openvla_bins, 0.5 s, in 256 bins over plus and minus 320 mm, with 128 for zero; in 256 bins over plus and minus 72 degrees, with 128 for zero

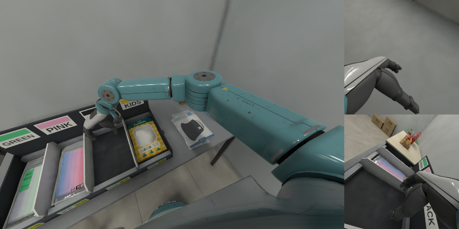R -286 84 488, 0 66 75, -97 20 -17, 73, tips 15 3 125, 22 91 126, 4 91 126. L -332 -102 -173, 19 -87 46, 96 26 9, 96, tips 15 12 123, 21 -106 124, 4 -106 125. Base. Head -20 48. Camera 555, 0 -67 -74

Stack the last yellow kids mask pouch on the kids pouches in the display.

174 112 147 128 146 149 255 128 121 126 128 135 126 128 134 126 128 128 128 128 128 128 255 128 128 128 128 128 128 128 128 128 128 128 128 128 128
